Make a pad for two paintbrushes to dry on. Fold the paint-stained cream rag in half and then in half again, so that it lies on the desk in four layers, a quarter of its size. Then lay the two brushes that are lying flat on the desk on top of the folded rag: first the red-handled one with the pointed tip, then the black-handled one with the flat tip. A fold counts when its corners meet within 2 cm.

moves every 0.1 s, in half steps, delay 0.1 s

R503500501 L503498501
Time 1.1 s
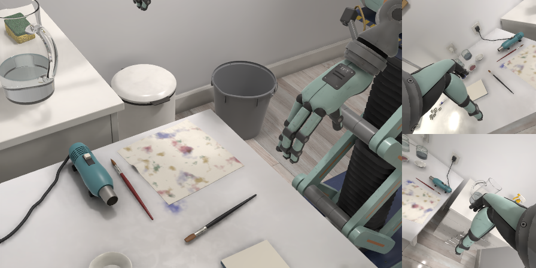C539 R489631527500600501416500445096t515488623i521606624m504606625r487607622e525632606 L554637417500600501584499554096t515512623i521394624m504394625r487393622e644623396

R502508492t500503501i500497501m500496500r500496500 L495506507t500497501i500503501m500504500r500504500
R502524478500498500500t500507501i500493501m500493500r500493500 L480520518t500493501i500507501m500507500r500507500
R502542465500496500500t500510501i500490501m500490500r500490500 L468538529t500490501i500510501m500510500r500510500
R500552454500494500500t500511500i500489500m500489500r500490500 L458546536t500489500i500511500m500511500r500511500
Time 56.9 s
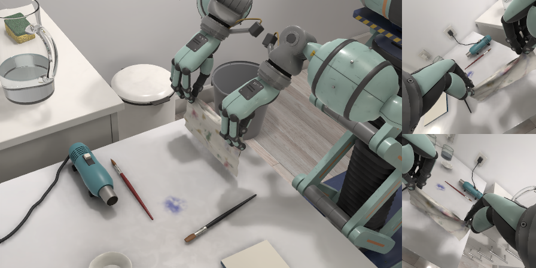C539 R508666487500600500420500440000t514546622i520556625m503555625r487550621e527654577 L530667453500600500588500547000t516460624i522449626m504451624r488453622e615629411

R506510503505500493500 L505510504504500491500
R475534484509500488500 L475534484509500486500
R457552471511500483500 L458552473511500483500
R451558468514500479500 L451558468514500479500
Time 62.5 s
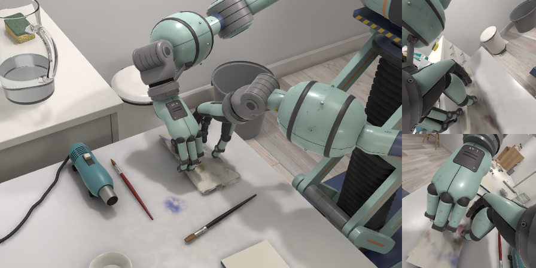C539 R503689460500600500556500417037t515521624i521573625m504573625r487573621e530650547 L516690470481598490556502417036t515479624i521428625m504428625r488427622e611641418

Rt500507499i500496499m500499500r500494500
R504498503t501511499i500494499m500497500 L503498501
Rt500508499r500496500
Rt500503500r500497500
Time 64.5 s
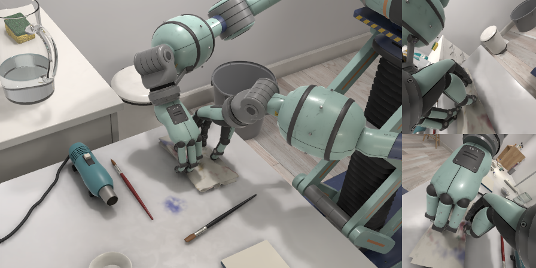C539 R503691459500600500556501417001t516543620i521557622m504561623r487562621e531651547 L516692470480598490556503417029t515475624i521431625m504432625r488431622e611643419

Rt503523489i499486495m500493498r500497500 Lt500496500i500505500m500505500r500505500
R502506504t503523488i500484494m501495498 Lt500496500i501505500m500505500r500505500
Rt504523488i500483494m501494499r500497500 Lt500495500i501505500m500505500r500505500
R502508504t504525487i500481493m501493498r500497500 Li501505500m500505500r500505500
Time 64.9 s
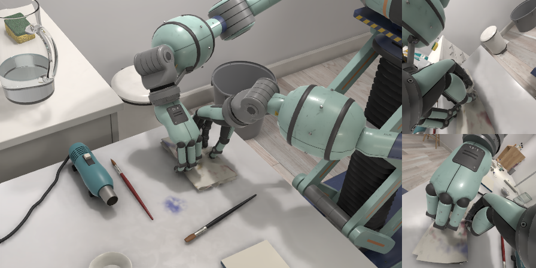C539 R503691459500600500556500417000t516544620i521558623m504558622r487559621e531651547 L516691470480598490556503417020t515471624i521435625m504437625r488437622e612643419

Rr500497500 L504512498t500495500i500505500m500505500r500505500
Rt503526486i498480492m500492497r500497500 Lt500495500i500505500m500505500r500505500
Rt503526485i497480491m500492497r500497500 Lt500495500i500505500m500505500r500505500
Rt503526485i496480491r500497500 L505510497499500498500t500495500i500505500m500505500r500505500
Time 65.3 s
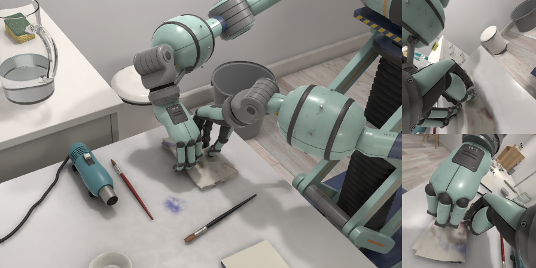C539 R503691459500600500556500417000t517545620i524556624m505555623r487555621e531651547 L516691470480598490556503417009t514466625i521441625m504443625r488443622e611643419

Rt504527485i497479491m500492497 Lt501495500i500505500m500505500r500505500
L504512498t501495500i500505500m500505500r500506500
Rr500499500 Lt501494499i500502500m500506499r500506500
Rt505529484i499478490m501492497r500498500 Lt500492499i500499499m500506499r500505500
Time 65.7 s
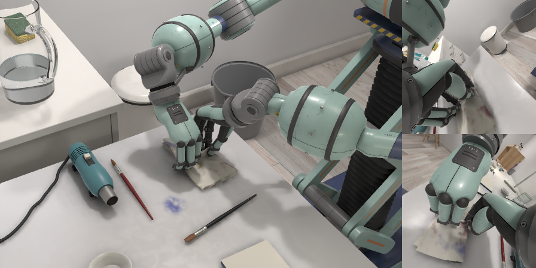C539 R503691459500600500556500417000t514545621i520556625m504554623r487553621e531651547 L516691470480597490556503417001t515463625i521446626m504448626r487450622e612643419

L504512498t501489497i500505498m500503498
Ri499477490 Lt503475490i499514495m501507496
Rm501491496 Lt505462479i499523490m501511493
Rt505530483r500499500 Lt506459476i498525488m501513493
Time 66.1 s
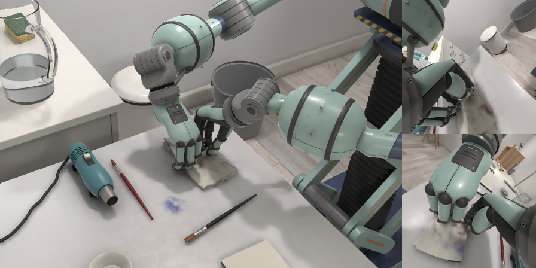C539 R503690459500600500556500417000t515544621i522556625m504554624r487551621e531651547 L516691470480598490555503417000t514461625i520445626m503449626r488453622e612643419

Ri498477489m500490496 Li499525488
hold
Rt505531482r500499500 L504512498
Ri498476489 Lt504459476
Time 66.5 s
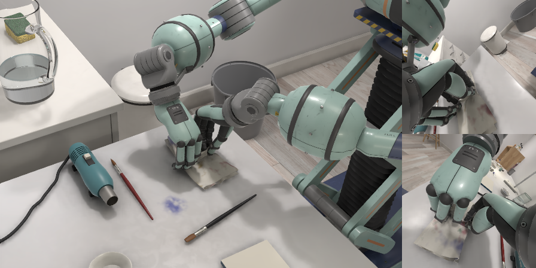C539 R503690459500600500556500417000t515544622i521556625m503553624r487550621e531651547 L516691470480597490556503417000t517460625i522445626m508449626r488453622e612643419

Rm502490495
Rr500499500
R502504504 L504506500
R503492505t505532481 L504492498
R502476504503498501500i497476488 L504476498
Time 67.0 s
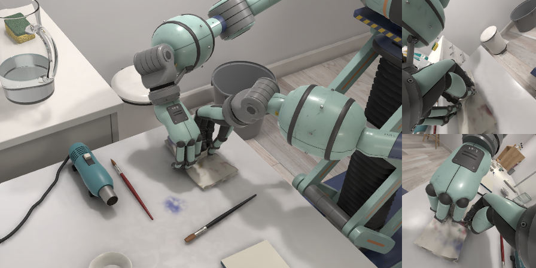C539 R503690460500600501556501417000t515544622i522555626m504554624r487549621e531651547 L516691470481598490555502417000t517460625i522445626m508449626r488453622e612642418

R502458504 L504460500499498498500
R504458503 L505462502
L504480503
R502494504
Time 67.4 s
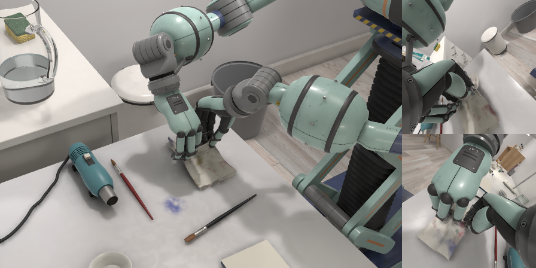C539 R503684460499600501556502417000t516544622i522555626m505554624r487549621e530648546 L516685470481598490556502417000t517460625i522445626m508449626r488453622e611639418

hold
hold
hold
R503474505 L503476505
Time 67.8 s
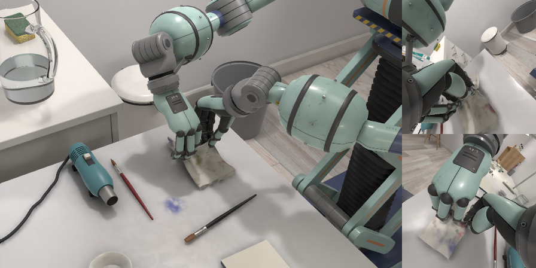C539 R502684460499600502556502417000t516544622i522555626m505554625r487549621e530648546 L516685470482598490556502417000t517460625i522445626m508449626r488453622e611639418

R499452507 L498452508
R497432511497500499500 L495432512498500501500
R493428517 L493428517
R483434532 L481432533
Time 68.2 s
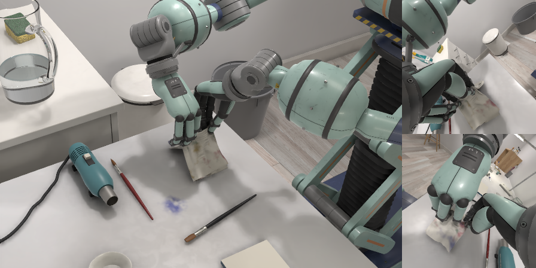C539 R502673461500600501556501417000t516544622i522555626m505554625r487549621e528645547 L515674471481598489556501417000t517460625i522445626m508449626r488453622e609635418

R477448537 L477450542
R493482513505500504500 L494480514505500504500e488496511
R518512479510500506500 L518512479509500509500
R537538455515498510500 L536540453515500510500
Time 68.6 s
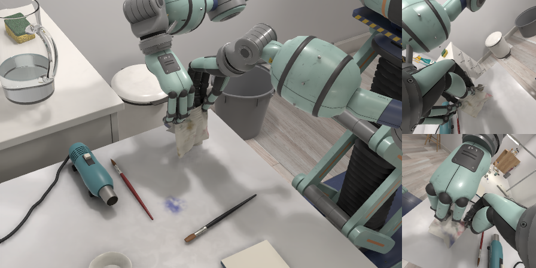C539 R499667464498600504556504417000t516544622i522555626m505554625r487549621e526640547 L513668475479597492556505417000t517460625i522445626m508449626r488453622e607631418

R541552450518498513500 L540554449517500511500
R539556454519500515500 L538558452521500514500
R538554457520500516500 L537556455522500515500
R542550455520500516500 L540552451521500514500
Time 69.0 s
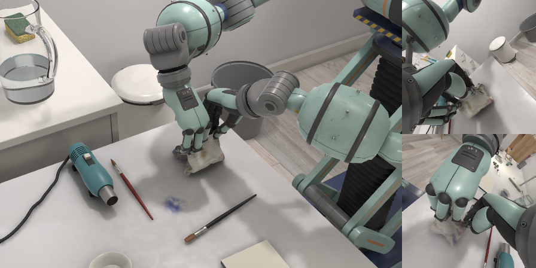C539 R506677455489598516556520419000t516544622i522555626m505554625r487549621e530640539 L519678465471595505555521419000t517460625i522445626m508449626r488453622e619641412

R542542455519500515500 L538546452519500515500
R534532466516500512500e542470425 L530536463516498512500
R525524480512500509500e533466439 L522526474511498508500i497526487
R512508493 L512510489506500503500
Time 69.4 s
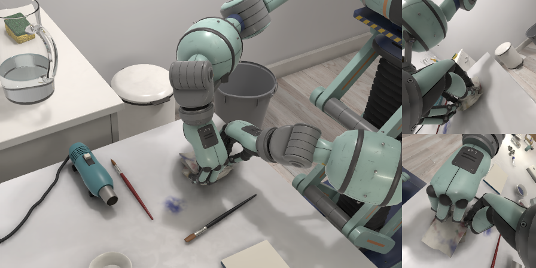C539 R512686446480593530553536423000t516544622i522555626m505554625r487549621e537638525 L526687456462591517553537423000t517460625i522445626m508449626r488453622e634653409

R507500501501500502500 L505502497
hold
hold
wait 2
L502498504
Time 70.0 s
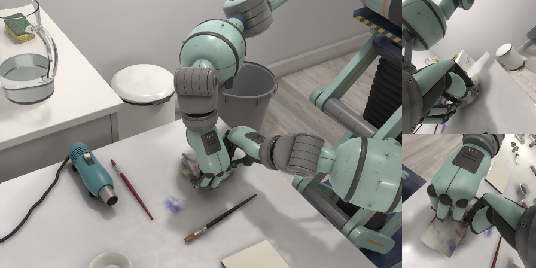C539 R513687445478592532552538424000t516544622i522555626m505554625r487549621e538635523 L526688455461590519552539424000t517460625i522445626m508449626r488453622e636655409

R505498504
L502498504
hold
hold
R502482512 L500482509501500502500
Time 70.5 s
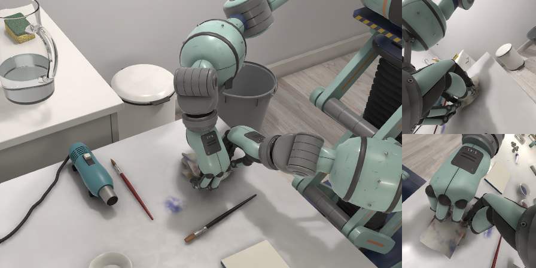C539 R513687445479592532552538424000t516544622i522555626m505554625r487549621e539635523 L526688455461590519552538424000t517460625i522445626m508449626r488453622e636655409

R499466519e495474498 L495466516
R495452525e487468505 L493450524e470480503
R491444530 L491444530e467476502
R489442538 L487442534501500502500e463478507
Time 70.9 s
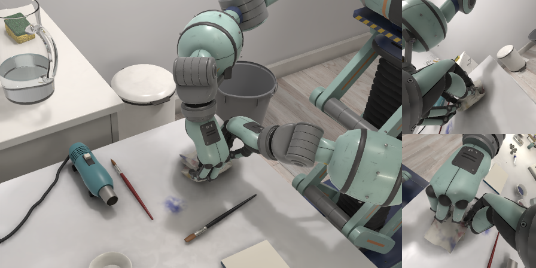C539 R511680448478592532552538424000t516544622i522555626m505554625r487549621e534631528 L525681459460590519552539424000t517460625i522445626m508449626r488453622e633651408

R484446543 L486448542502502504500
R481454549504500503500 L482454551502500504500
R480462556505500504500 L479462557505500504500
R480468556505500504500 L478466555506500503500
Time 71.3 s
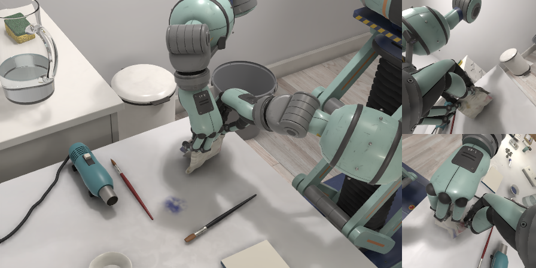C539 R508670456478592532552539424000t516544622i522555626m505554625r487549621e529629534 L521671467459589520551541424000t517460625i522445626m508449626r488453622e628648409

R478472553506502503500 L480470552505500504500
R483476543 L485476544505500504500
R489480533503500501500 L491482534
R497488520 L496488518
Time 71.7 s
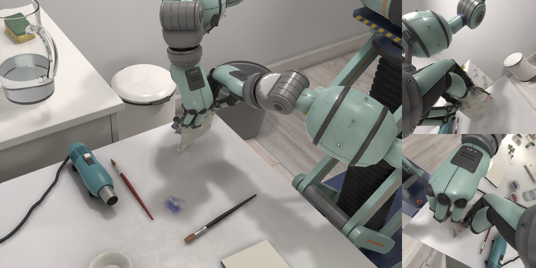C539 R503664467476590535550543425000t516544622i522555626m505554625r487549621e525627542 L516665477457587524549545426000t517460625i522445626m508449626r488453622e621647413

hold
hold
hold
L504498503
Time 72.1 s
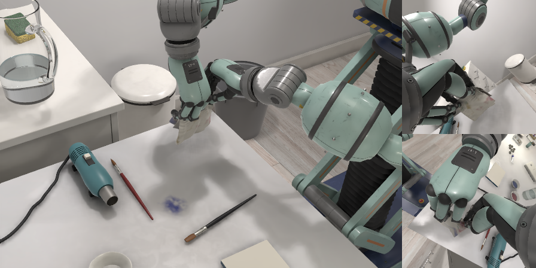C539 R502663469475590536551544426000t516544622i522555626m505554625r487549621e524627544 L516664480457587524549546426000t517460625i522445626m508449626r488453622e620646414

R504498503501500502500
hold
hold
hold
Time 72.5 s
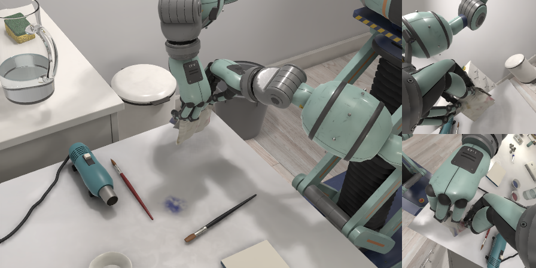C539 R502663469475590536550544426000t516544622i522555626m505554625r487549621e524627544 L516664480457587524549546426000t517460625i522445626m508449626r488453622e620647414

hold
R507516496513500507500 L508514498513500507500
R512532489525500516500 L513530491524500514500
R520540478527498520500 L520542478526500518500
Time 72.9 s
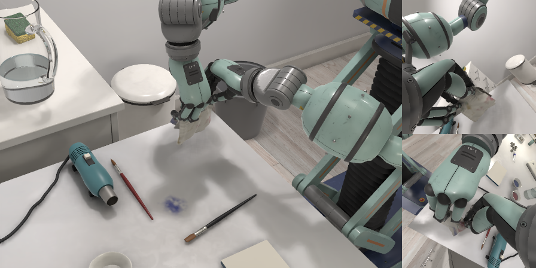C539 R503665469472586542549551429000t516544622i523555626m505554625r487549621e526626539 L516666479454584530548552429000t517460625i522445626m508449626r488453622e624653414

R525540471522498515500 L524544469522500515500
R532534467512500509500 L530538463512498509500
R535528463 L534530461e533528503
R536530462 L533530460500500500500e527516499
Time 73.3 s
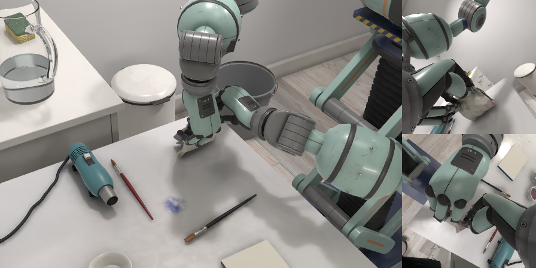C539 R506672463464577553544564437000t516544622i523555626m505554625r487549621e531627530 L520673473447575540543564437000t517460625i522445626m508449626r488453622e633663416

R535536463e542500443 L531536461
R530542468e541494446 L528542464
R527542474500500500500e542492448 L525542471
R524536480 L520538478
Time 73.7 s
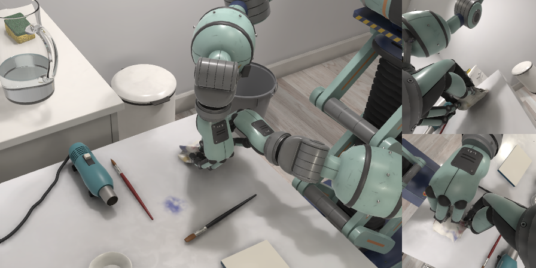C539 R513680454464577553543564437000t516544622i523555626m505554625r487549621e537627522 L526681465446574540543565437000t517460625i522445626m508449626r488453622e641666415

R517526486 L514530483
R512516498 L510516493
hold
R504498507
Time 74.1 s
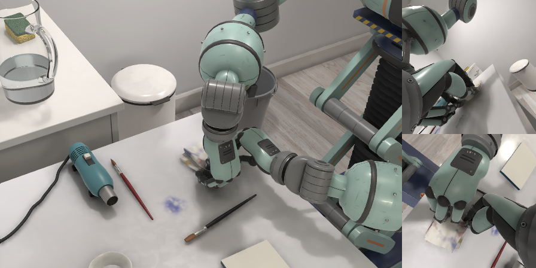C539 R515687450464577553543564437000t516544622i523555626m505554625r487549621e542628517 L529688460446574540543565437000t517460625i522445626m508449626r488453622e645670416

hold
Rt505531482 Lt503460477
Rt503521489i497484493m500495497r500504501 Lt502471485i498517492m497507495r499495500
R506496506t501500499i498500498m500505500r500508500 L501496502t499494496i499499499m497495499r499487500
R506494506t500484502i499510499m500512500r500517500 Lt498511499i499490499m498487499r499482501
